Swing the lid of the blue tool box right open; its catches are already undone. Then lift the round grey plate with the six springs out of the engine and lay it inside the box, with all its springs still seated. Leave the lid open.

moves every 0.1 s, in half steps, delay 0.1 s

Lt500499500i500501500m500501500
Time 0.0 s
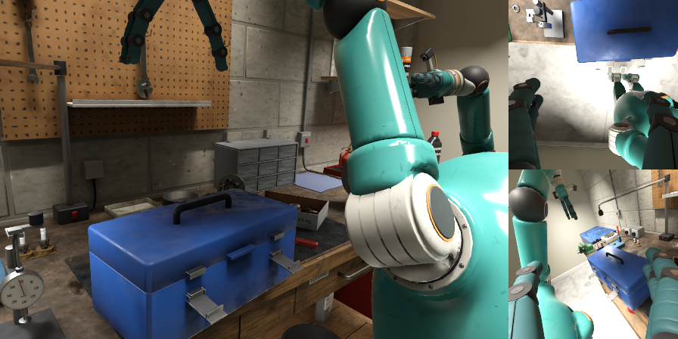C513 R578500447407510466470529591126t500425646i512574647m488574647e671548501 L475495384500600500576500565126t500575645i512426647m488426647e539473393

L504510501503498497500t500491500i500509500m500509500
L513524502510494492500t500488500i500512500m500512500
L520540502519490487500t500493500i500503500m500503500
L528554501524488484500t500493502i500504502m500504502
L532562502527486481500t500501500i500503500m500503500
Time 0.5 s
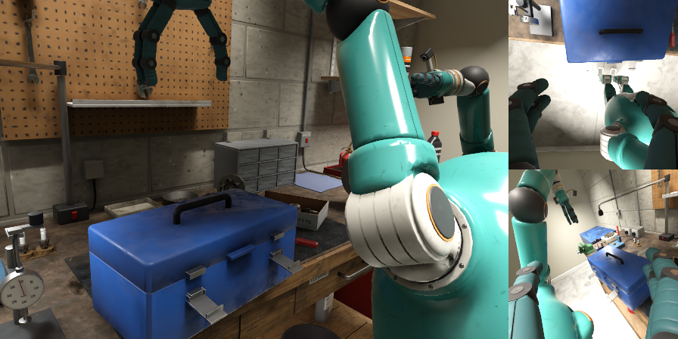C513 R578500447407510465470529591126t500425646i512574647m488574647e671548501 L478500384505600508572491568112t500565646i512436647m488436647e541473394

L533564504527484481500t500500499i500503499m500503499
L533564504527484481500t500499499i500501499m500501499e508498499
L533564504527486479500t500495500i500502500m500502500
L532564502527486479500t500484502i500511502m500511502
L530566503527484481500t500498500i500503500m500503500
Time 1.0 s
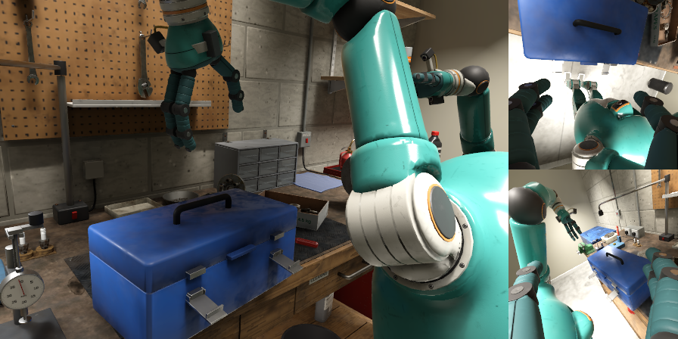C513 R578500447407510465470529591126t500425646i512574647m488574647e671548501 L488519386522590537556457571104t500560646i512439647m488439647e543473395

L533566504529484480500t500494500i500506500m500506500
L533566504527486481500t500508499i500495499m500495499e483494487
L533568504527486481500t500507499
L533570504527486481500
L533578510525486481500
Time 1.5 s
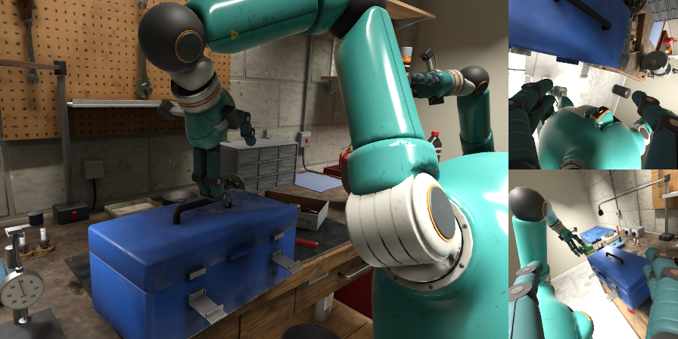C513 R578501447407510465470529591126t500425646i512574647m488574647e671548501 L497535388529574561538433564101t500560646i512442647m488442647e539473393

L528586516522488484500
L522588522515492489500e439516499
L515586527508494493500
L511578528e452526514
L506568523e465482444
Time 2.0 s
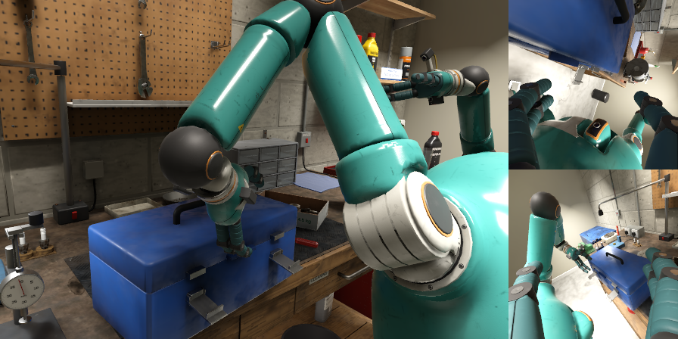C513 R578500447407511466470529591126t500425646i512574647m488574647e671548501 L504560394531557576521418553105t500562646i512440647m488440647e523476392

L501556523e469448371
L501542516e470464390
L499528511498500501500e477492449
L499516509e489502487
hold
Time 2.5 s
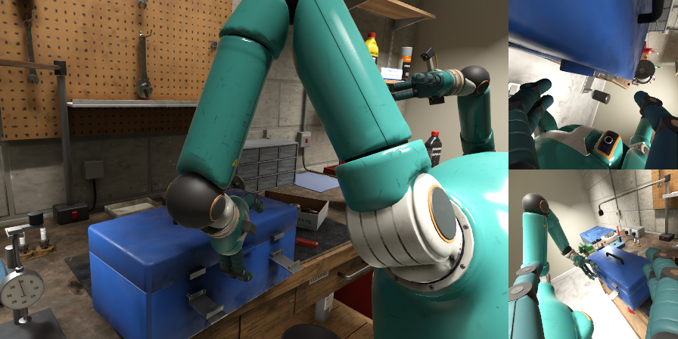C513 R578500447407511466470529591126t500425646i512574647m488574647e671548501 L505572398532557576521418553105t500562646i512440647m488440647e514471373

hold
hold
L499500498
Lt500497500
L499504504t500493500i500504500m500504500
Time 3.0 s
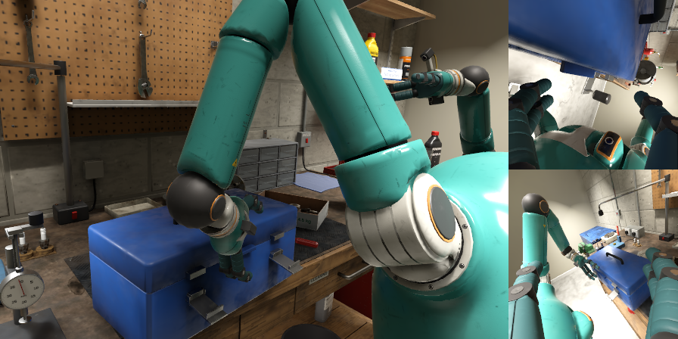C513 R578500447407510466470529591126t500425646i512574647m488574647e671548501 L505572399531557576522418553105t500562646i512440647m488440647e513471372

L500508513t500494500e494502496
L499510523t500497500e497502497
L500506532t500499500i500504500m500504500e504504518
L500504532501498502500t500499500i500504500m500504500e508508537
L500502527t500498500i500504500m500504500e511510539
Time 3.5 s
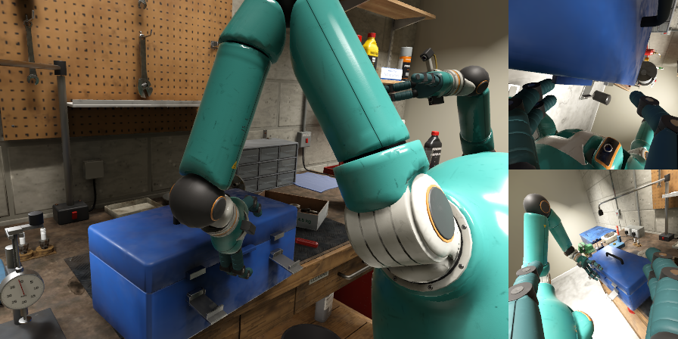C513 R578500447407510466470529591126t500425646i512574647m488574647e671548501 L505574404531557576522418553094t500556646i512445647m488445647e513472374

L499500517t500497500i500504500m500504500e510510530
L498496507t500497500i500504500m500504500e512506523
L498488501t500497500i500499500m500504500e514502518
L499482498t500497500m500504500e518498517
L497474497t500497500m500504500e528498520
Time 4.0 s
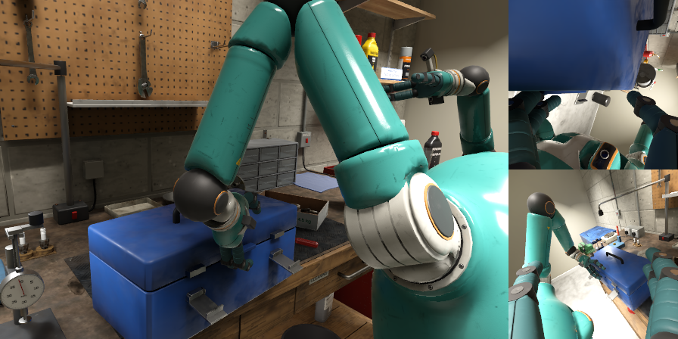C513 R578500447407510466470529591126t500425646i512574647m488574647e671548501 L504572407530557576521418553087t500552646i512446647m488450647e516474382

L495466497t500497500m500504500e538498527
L494452502500500500500t500497500i500501500m500504500e552500536
L491438505500498500500i500501500m500505500e560504543
L485432511500488500500t500498500i500501500m500505500e569510549
L478430518500476500500t500498500i500501500m500505500e573516550
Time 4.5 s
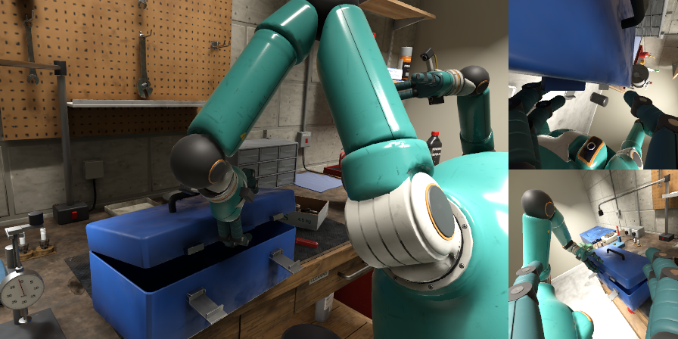C513 R578500447407510466470529591126t500425646i512574647m488574647e671548501 L503562407530558576521418554082t500549646i512444646m488456647e528473391

L470426524500470500500t500498500i500501500m500505500e574528558
L464424531501468502500t500503500m500505500e572528548
L457432537496468501500m500505500e572522533
L454438540488468502500m500505500e567530533
L452448545479468501500m500505500e553550548
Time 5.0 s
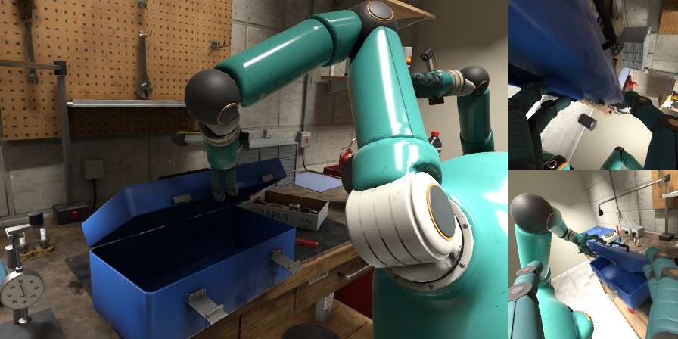C513 R578501447407510465470529591126t500425646i512574647m488574647e671548501 L494542414508559580506419559079t500549646i512443646m488463647e548479403

L451460550475470500500m500505500e538552546
L451470550474472498500m500505500
L448474548474474498500t500498500i500502500m500501500
L448476546473472496500t500494500i500505501m500502500
L448478546475472494500
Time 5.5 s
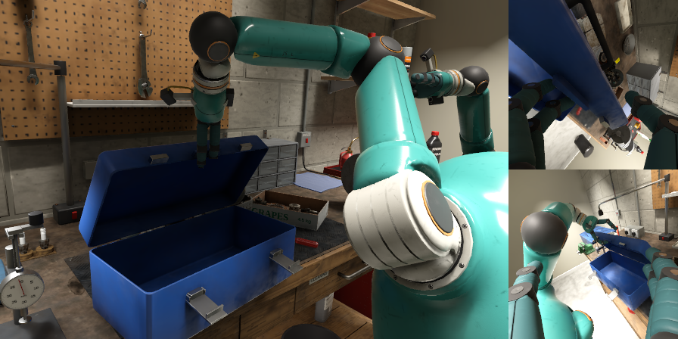C513 R578501447407511466470529591126t500425646i512574647m488574647e671548501 L479531428488578562485437577075t500549646i512445646m488468647e557491413

L446484547475472494500t500495500i500504501m500503500
L444488548477472493500t500496500i500504500m500504500
L442494548476474491500t500496500m500504500e444512510
L439496551475476487500t500496500i500504500m500504500
L444502548477484488500t500496500i500504500m500504500e419504497
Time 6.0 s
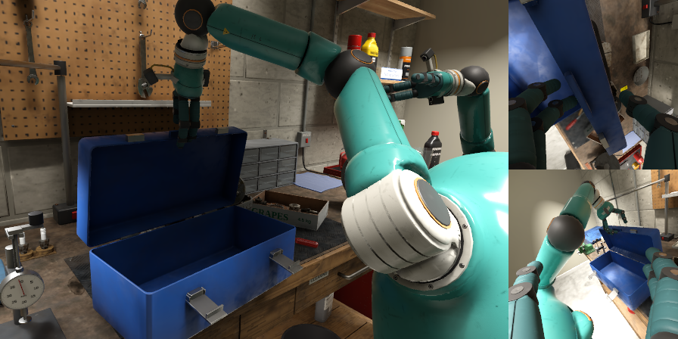C513 R578501447407511466470529591126t500425646i512574647m488574647e671548501 L464527440483592536461460583063t500542646i512451647m488472647e547497418

L452506541480494490500t500496499i500504499m500504499e425504491
L464504533485500492500t500496500m500504500
L473504526488500495500t500495500i500505500m500504500
L481508519492500496500t500495500i500505500m500504500
L487504513497500497500t500495500i500505500m500504500
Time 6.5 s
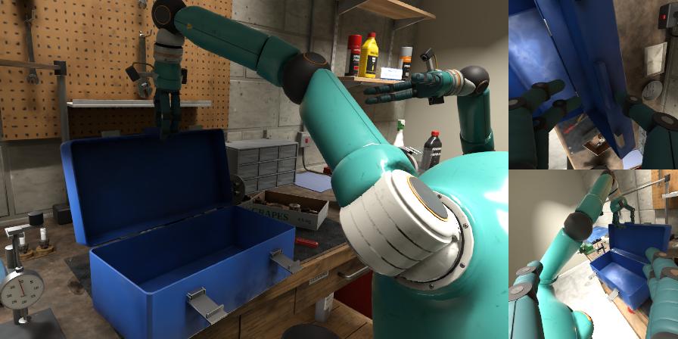C513 R578501447407510466470529591126t500425646i512574647m488574647e671548501 L453529449489597519454478586050t500535645i512457646m488478646e527499417

L492502507t500495500i500505500m500504500
L497500503500500500500t500495500i500505500m500504500
Lt500495500i500505500m500504500
Lt500495500i500505500m500504500
Lt500495500i500505500m500504500
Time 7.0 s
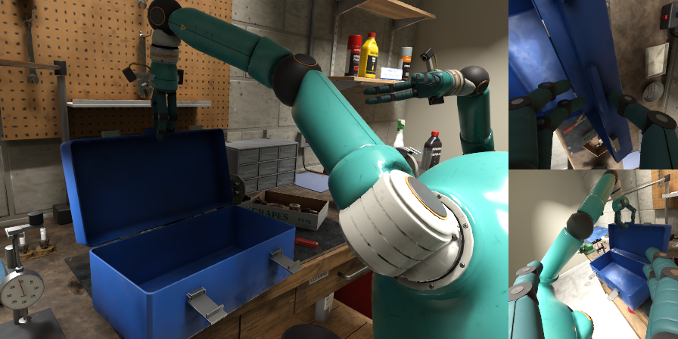C513 R578500447407510466470529591126t500425646i512574647m488574647e671548501 L452529451490598518454479586038t500529645i512464646m488483646e523500416

Lt500495500i500505500m500504500
Lt500495500i500505500m500504500
Lt500500501i500505500m500504500
R495502504499500498500t500506500i500494500m500494500 L500494500t500508500i500501500m500483500
R485508511500502494500t500512500i500488500m500488500 L497480503t500519499i500491500m500473500
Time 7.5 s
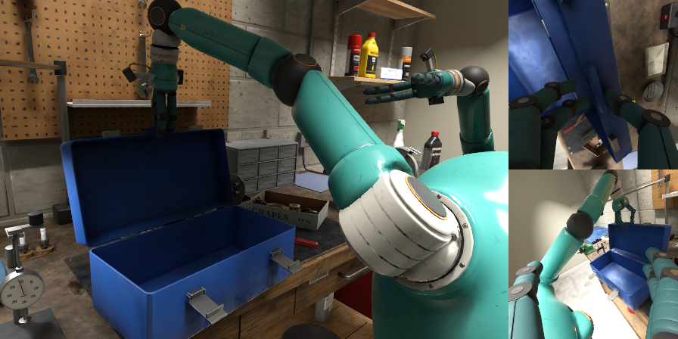C513 R578500447407510466470529591126t500425646i512574647m488574647e671548501 L452529451490598519454479586026t500523646i512471647m488489646e523500416

R472514524500506487500t500511500i500489500m500489500 L499470496t500515499m500476500
R454524540500508481500t500509499i500490499m500490499 L508472479503500501500t500508500
R441532551501510477500t500507500i500490500m500490500 L520478458505500503500
R433536560500514473500t500506500i500489500m500489500e487444500 L530486438508500504500e566476504
R429538567501516470500t500506500i500488500m500488500e451460518 L538492422510500505500e576472500
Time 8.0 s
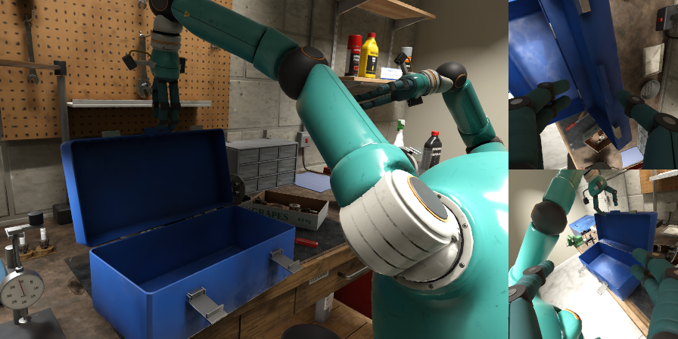C513 R567507457408526471481533592097t500441646i512555647m488555647e673540500 L454523445489597521454476585059t500539646i512463647m488463647e525497414

R426538568500514468500t500507500i500489500m500489500e427472528 L540498416510500505500e571476498
R423538567500514468500t500507500i500489500m500489500e419480529 L538498418508500504500
R423540567501516470500t500508500i500488500m500488500 L540496417508500504500
R424540565501516470500t500508500i500489500m500489500 L540498417508500504500
R422540565500514468500t500509500i500495500m500495500 L540496417508500506500
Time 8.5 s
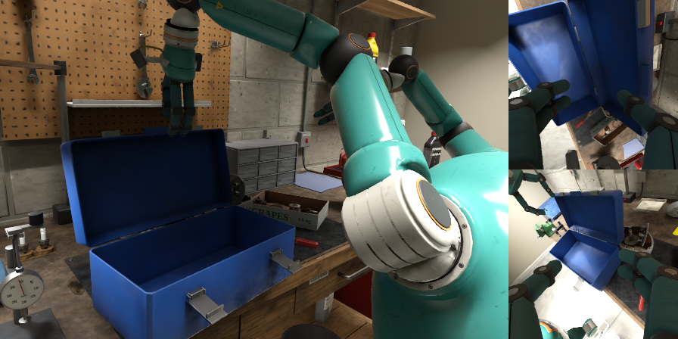C513 R546520475417553483503535594069t500452646i512538647m488538647e654533506 L465522422484594531456465583060t500539646i512462647m488463647e544491414

R421540568500514468500t500509500i500496500m500496500 L539498420508500504500e537476479
R421542568502516468500t500510500 L533498428507500502500e522484484
R421540566502516468500t500504499i500495499m500495499 L527498441507500502500e508498498
R421542566500514468500i500499500m500499500 L519500460
R421540566501514470500t500504499i500497499m500497499 L512498477501500502500
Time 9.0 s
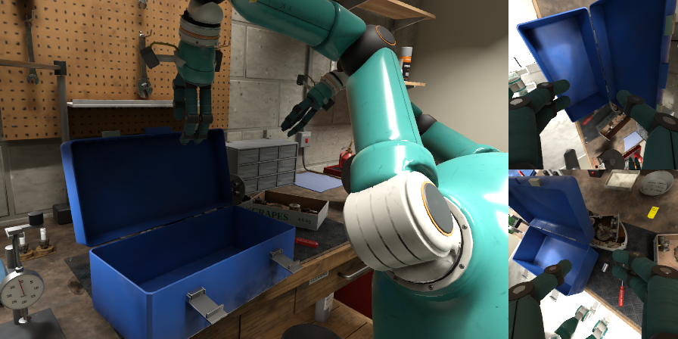C513 R527531491433574492523531592051t500463646i512532647m488532647e628529508 L474521404480591537457458580060t500539646i512462647m488463647e551487410

R420544564501514470500t500512499i500493499m500493499
R425546554502512474500t500500501i500501500m500501500 L501500497
R437554538503508482500t500499501 L500502500499500498500
R451558522501506491500 L500500500
R459560509
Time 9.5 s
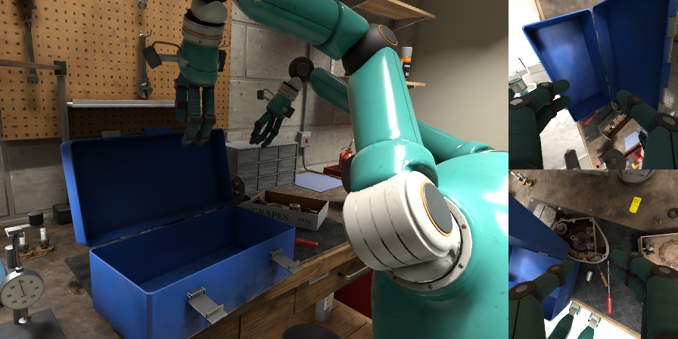C513 R507546507454589499540522589047t500467646i512531646m488531646e602526500 L475521401480590538457457580060t500539646i512462647m488463647e552487410

R467558502500502500500
R477546499
R485528501
hold
R497504499
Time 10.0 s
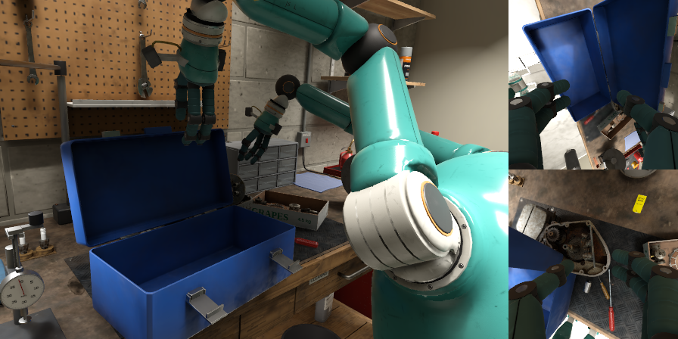C513 R500557508455589499541522589048t500467646i512532646m488532646e597532499 L475521401480590538457457580060t500539646i512462647m488463647e552486410

R500500500
hold
hold
R495514497500498500500t500503500i500498500m500498500e500500500
R489530497500496500500t500505500i500495500m500495500
R487540498498496501500t500505500
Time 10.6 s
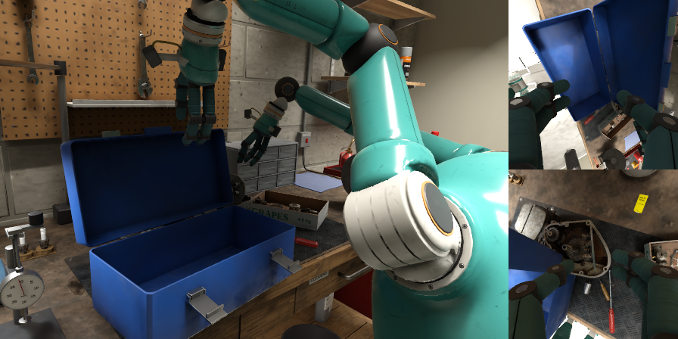C513 R500558508455589499540522589047t500467646i512532646m488532646e596532499 L475521401480590538457457580060t500539646i512462647m488463647e552486410

R485542499t500506500i500495500m500495500
R485536499498498501500t500506500i500495500m500495500
R487532498t500506500i500496500m500496500
R487526498t500506500i500496500m500496500
R489522499t500506500i500496500m500496500
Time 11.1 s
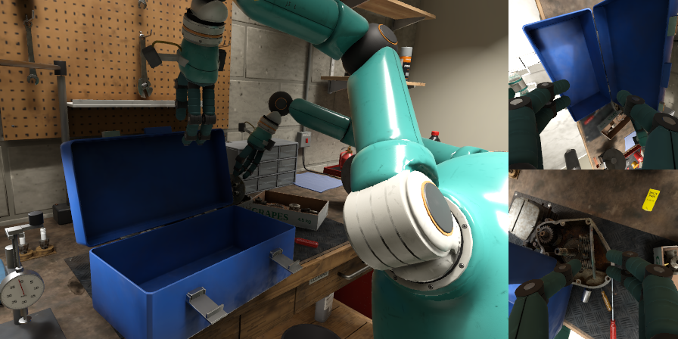C513 R496569507455589496538523590031t500476646i512524646m488524646e594538498 L475521401480590538457457580060t500539646i512462647m488463647e552486410

R494514500t500506499i500496500m500496500
Rt500506499i500496500m500496500
Rt500505500i500496500m500496500
Rt500504500i500496500m500496500
Rt500504500i500496500m500496500
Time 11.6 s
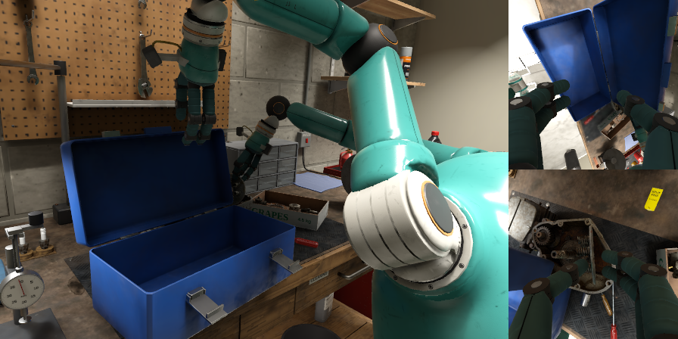C513 R495572507455589497538523590016t500485645i512519646m488519646e593539498 L475521401480590538457457580060t500539646i512462647m488463647e552486410

Rt500504500i500496500m500496500
Rt500504500i500496500m500496500
Rt500504500i500496500m500496500
Rt500504500i500499500m500496500
Rt500504500i500501500m500495500
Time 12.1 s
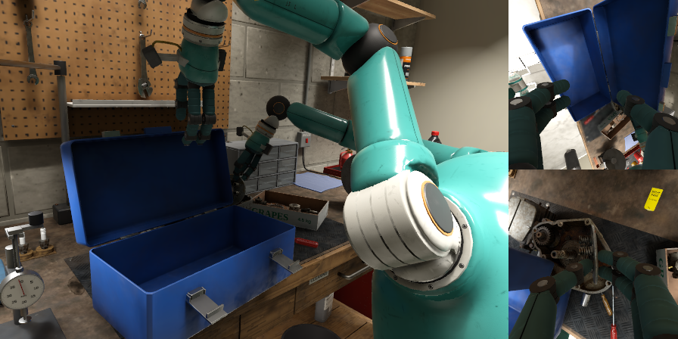C513 R495572507454589497538523590004t500492645i512513647m488512646e593539498 L475521401480590538457457580060t500539646i512462647m488463647e552486410

Rm500495500
Rt500504498i500496499m500497499
Rt500513493i500488496m500490495
Rt500521487i500481492m500483491
Rt500523485i500481491m500481490
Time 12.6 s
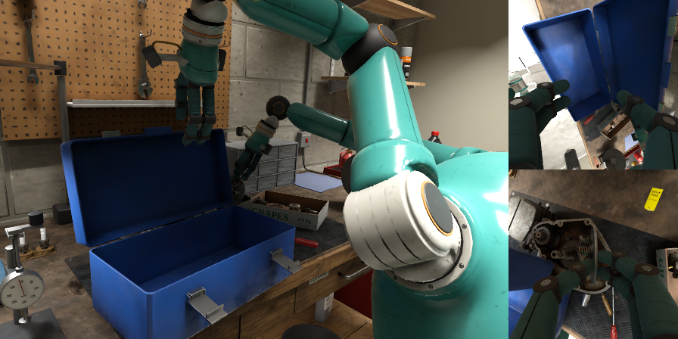C513 R495572507455589497538523590000t500495645i512511646m488509646e593539498 L475521401480590538457457580060t500539646i512462647m488463647e552486410

hold
hold
hold
R503482497
R507464496
R515444493
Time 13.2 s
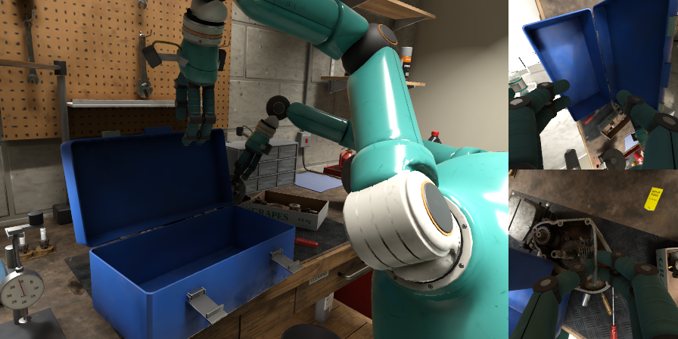C513 R495571507455589496538523590000t500495644i512511646m488509646e593539498 L475521401480590538457457580060t500539646i512462647m488463647e552486410

R523438488496500501500
R541446476488502502500
R557464462477506501500e553496527
R567482447469508502500e565512531
R568492431464508505500e571528531
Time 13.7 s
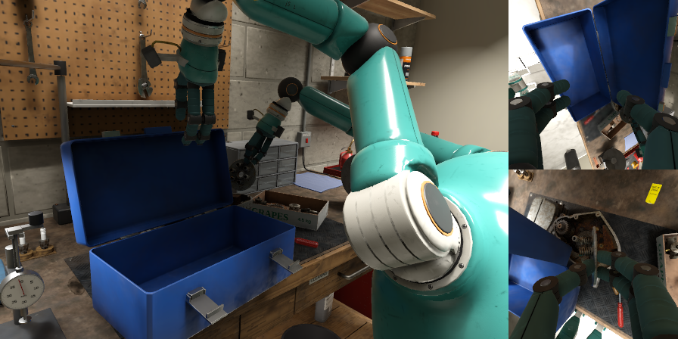C513 R502558503454588492539529588000t500495644i512511646m488509646e600534501 L475521401480590538457457580060t500539646i512462647m488463647e552486410

R564500418464508505500e570534528
R557506410463508504500 L500502500
R534512405467506502500
R504512402472504503500
R473518404478504503500
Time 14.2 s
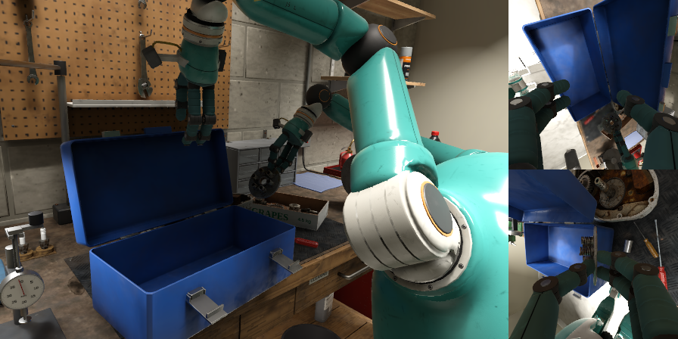C513 R518557482449580469544555571000t500495644i512511646m488509646e616542507 L475521401480590538457457580060t500539646i512462647m488463647e552487410

R449520409486502502500
R437520415490502501500
R433520419490502501500
R433520419490502501500
R435520418490502503500
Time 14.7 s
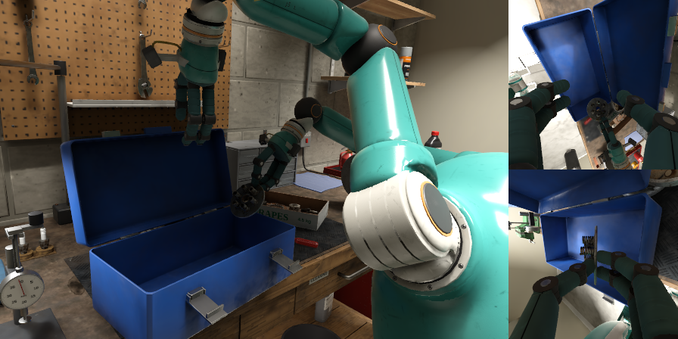C513 R507562456447574459545566560000t500495644i512511646m488509646e602547503 L475521401480590538457457580060t500539646i512462647m488463647e552487410

R435518418490502503500e435506462
R436520420492502501500e438504457
R444518430492502502500e444506457
R450516438492502502500
R465512457494502502500
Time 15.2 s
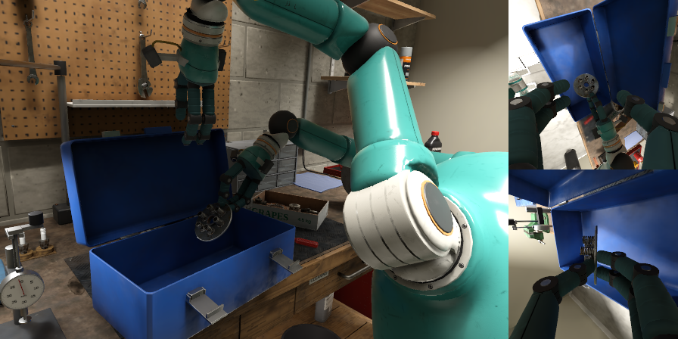C513 R490568434446570454546571554000t500495644i512511646m488509646e584549492 L475521401480590538457457580060t500539646i512462647m488463647e552486410

R478504471
R490500489
hold
hold
R500500500498500501500
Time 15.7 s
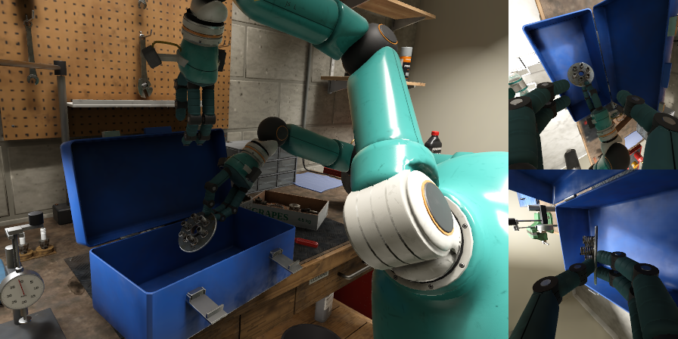C513 R482570425445568453546573551000t500495644i512511646m488509646e579551487 L475521401480590538457457580060t500539646i512462647m488463647e552486410

R500500500
R500506500
R500518500
R499538496t500522487m500480490
R496556495
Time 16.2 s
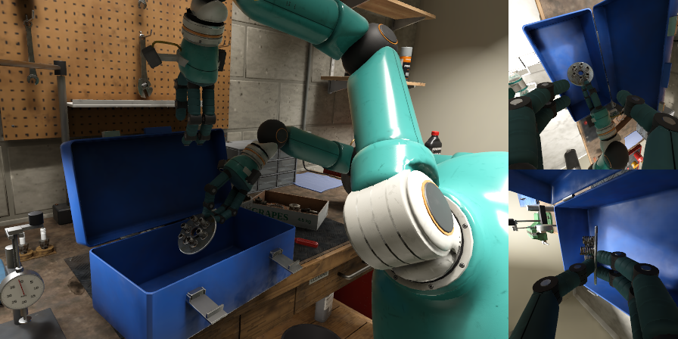C513 R482572425444568452546573551000t500495644i512511646m488509646e579552487 L475521401480590538457457580060t500539646i512462647m488463647e552486410

R494566496
R496570495498500501500
R496562495e506534498
R497550497
R498536501
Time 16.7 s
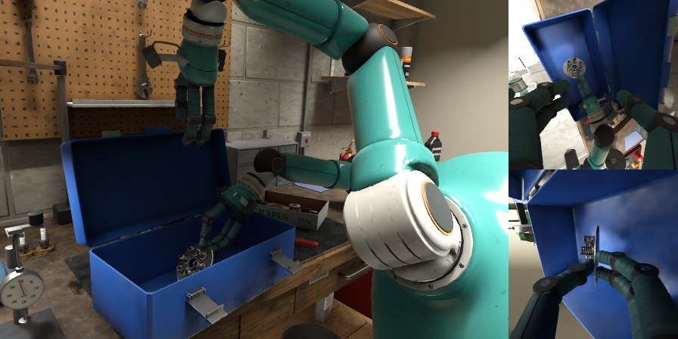C513 R481588423445568452546573550000t500495644i512510645m488509646e580562486 L475521401480590538457457580060t500539646i512462647m488463647e552486410

R500528500
R502524499
R502520499
R500518500
R500518500497502499500
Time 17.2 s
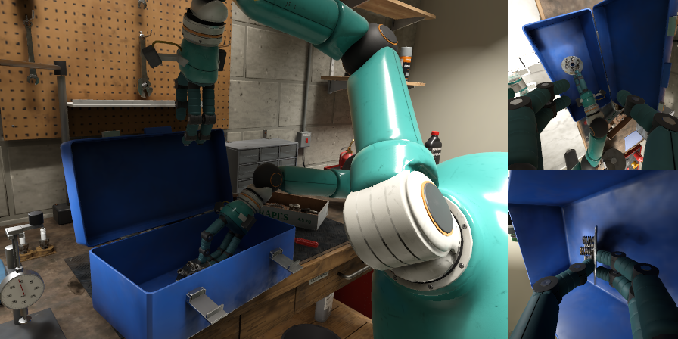C513 R481597423444568452545574550000t500495644i512510645m488509646e581567485 L475521401480590538457457580060t500539646i512462647m488463647e552486410

R500514500
hold
hold
hold
Rt500489500i500499500m500499500
Rt500483503
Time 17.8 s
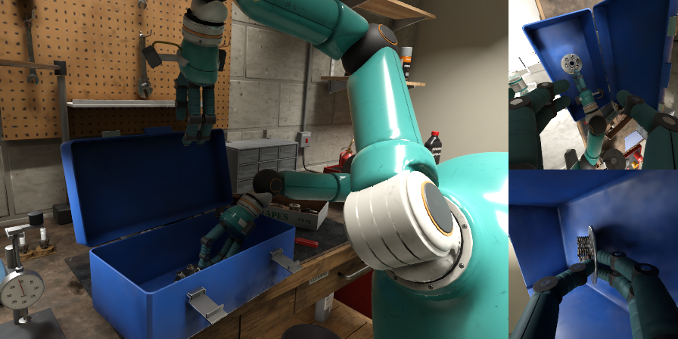C513 R481600423444567451546574549000t500495644i512511646m488509646e581569485 L475521401480590538457457580060t500539646i512462647m488463647e552486410

R500500500502500499500t500476506
Rt500476504i500501500m500500499
Rt500476502
Rt500475500
Rt500475498m500499500
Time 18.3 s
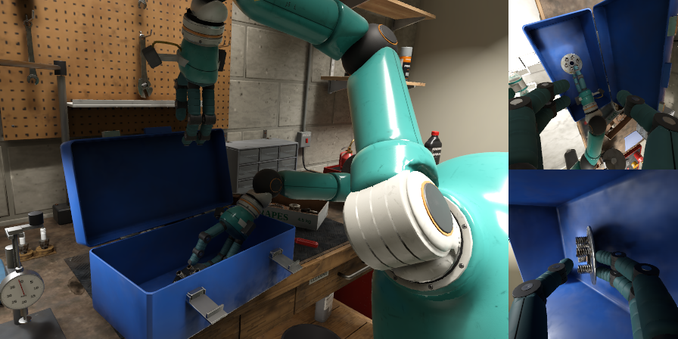C513 R481600423444568452546573550032t500461649i512511646m488510646e581568485 L475521401480590538457457580060t500539646i512462647m488463647e552486410

Rt500478497i500499500
Rt500483497
Rt500488498
Rt500491498
Rt500492498
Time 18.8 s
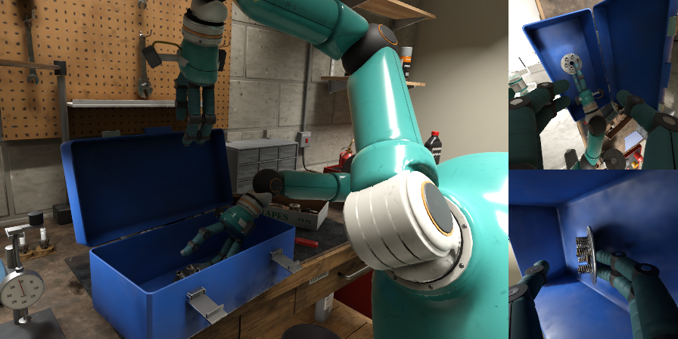C513 R481600423444568452546573550062t500432646i512511646m488510646e581568485 L475521401480590538457457580060t500539646i512462647m488463647e552486410

Rt500492498
R501504502t500493498
R502508506t500493498
R505514509497502499500t500493498
R507516508t500493497
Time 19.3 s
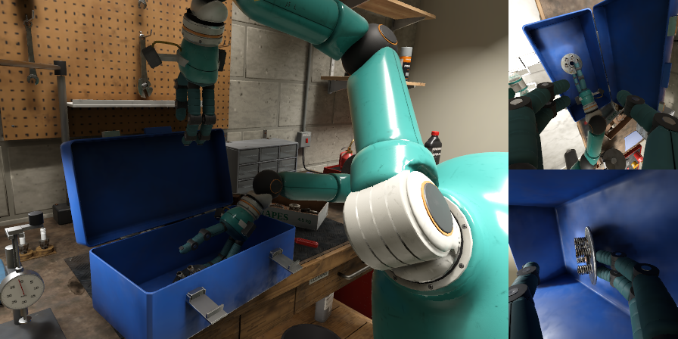C513 R481601424444568452546573550072t500421643i512511646m488510646e581569485 L475521401480590538457457580060t500539646i512462647m488463647e552486410

R507520508499502498500t500490495
R506520506503500495500
R504518505504500492500
R504516505507502489500
R504514505508502487500
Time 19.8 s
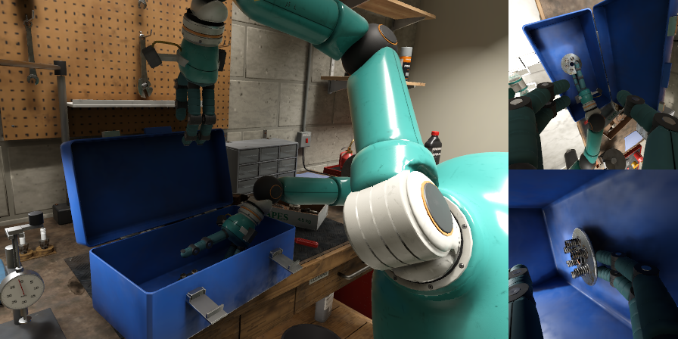C513 R483607426447571454551570550084t500409637i512511646m488511646e583571485 L475521401480590538457457580060t500539646i512462647m488463647e552486410

R506510504510500486500
R508506506512500486500
R511500509512500486500e487466498
R514498510513500487500t500499500
R511500509510502491500t500497498
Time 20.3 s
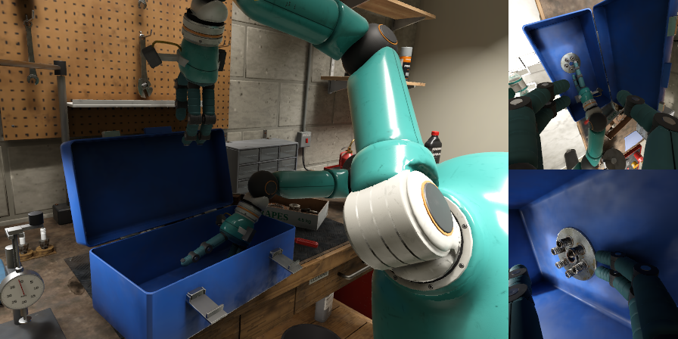C513 R486609428457582462559558556084t500409637i512511646m488510646e579565484 L475521401480590538457457580060t500539646i512462647m488463647e552486410

hold
R501500502501500497500
Rt500499499
Rt500499499
Rt500498499
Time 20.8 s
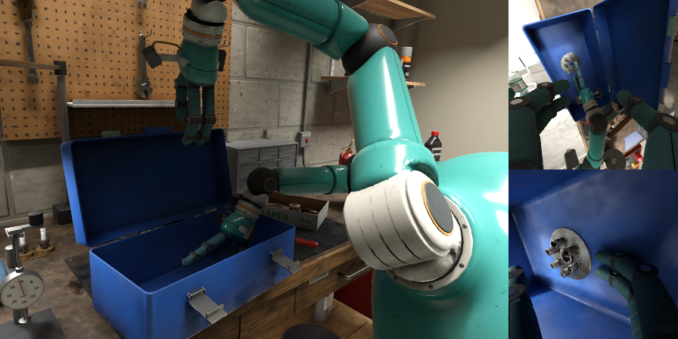C513 R487609429459584465561554558086t500406635i512511646m488509646e578562484 L475521401480590538457457580060t500539646i512462647m488463647e552486410

R500490500t500498498
R503474501
R505458503
R508446504
R514432504502498499500
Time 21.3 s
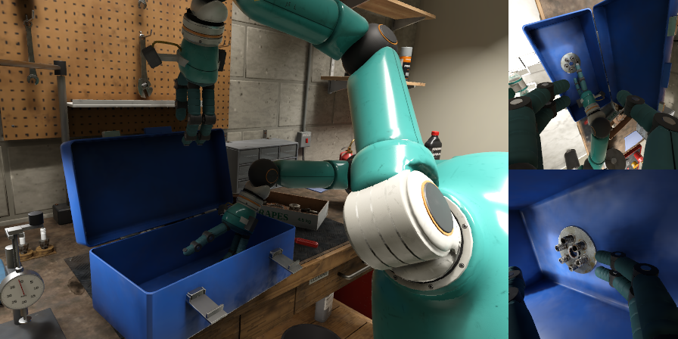C513 R487604429459584465561554558088t500404633i512511646m488509646e578560484 L475521401480590538457457580060t500539646i512462647m488463647e552486410

R521420506506498500500t500500501
R525412505506496500500
R525408505506496498500e506438511
R525408506506498498500e507434508
R527406506506498500500
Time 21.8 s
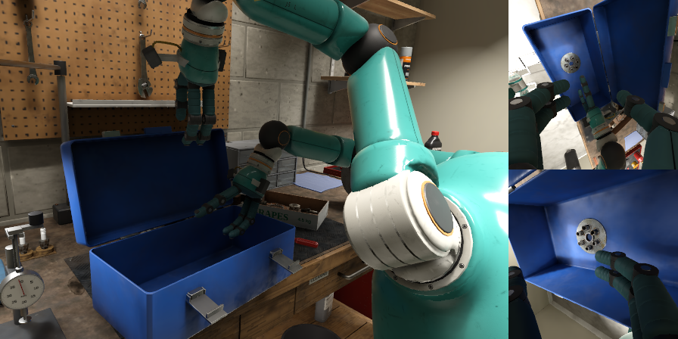C513 R493579431460586468560551562088t500405634i512511646m488509646e579547488 L475521401480590538457457580060t500539646i512462647m488463647e552487410

R525418506506496498500
R521432506506496498500
R514448504
R509464501502498499500
R504480501502500499500
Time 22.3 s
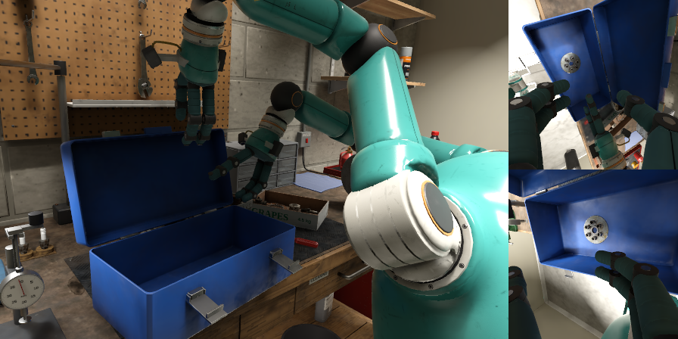C513 R499560433461588471559547565088t500405634i512511646m488509646e581534488 L475521401480590538457457580060t500539646i512462647m488463647e552486410

hold
hold
R501502502
hold
hold
hold
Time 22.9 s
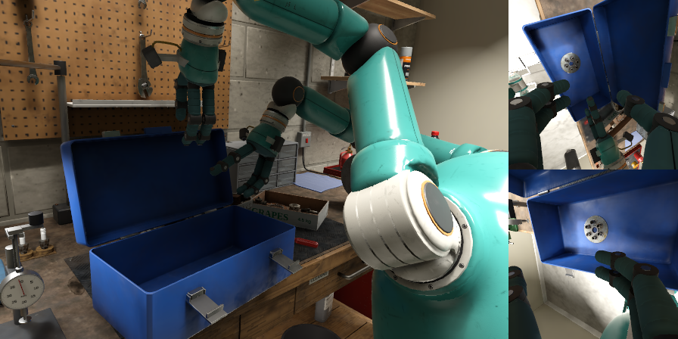C513 R499559433462588472559547566088t500405634i512511646m488509646e581532488 L475521401480590538457457580060t500539646i512462647m488463647e552486410

hold
hold
hold
hold
hold
